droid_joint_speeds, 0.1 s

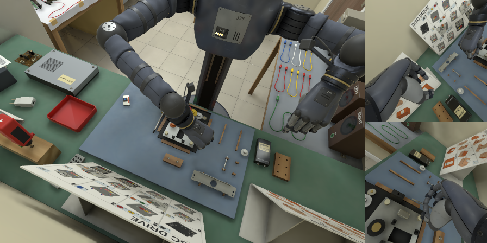R joints 83 28 -92 88 107 -53 -29, 516 6 71, -11 2 -99, 12 99 1, 0, tips 17 38 106, 20 51 108, 6 44 63, -10 43 56, -22 42 51. L joints 102 63 -78 117 85 -76 34, 502 223 275, 0 0 -100, -93 38 0, 15, tips 15 -26 124, 15 -68 126, 7 -44 74, -10 -40 66, -21 -39 60. Torso joints 654. Camera 869 -32 708, -54 -6 -84, -26 96 10

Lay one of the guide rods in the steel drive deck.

[-0.11, 0.43, -0.02, 0.29, 0.01, 0.02, -0.19, 1.00, 0.000, 0.000, 0.000, 0.000, 0.000, 0.000, 0.000, 0.000, 0.000, 0.000, 0.000, 0.000, 0.000, 0.000, 0.000, -0.01, 0.01, 0.00, 0.00, 0.00, 0.01, -0.01, 0.84, 0.000, 0.000, 0.000, 0.000, 0.000, 0.000, 0.000, 0.000, 0.000, 0.000, 0.000, 0.000, 0.000, 0.000, 0.000, 0.002]
